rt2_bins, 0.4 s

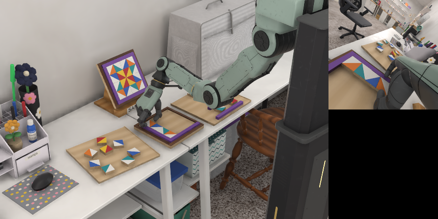R 627 85 31, 0 0 -100, -16 99 0, 28, tips 22 24 129, 22 89 130, 8 54 75, -13 52 67. Base. Camera -896 1241 1283, 66 -54 -53, -63 -78 1

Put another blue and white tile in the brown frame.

0 124 144 143 128 128 122 199 128 128 128 128 126 129 128 127 136 128 126 135 128 128 128
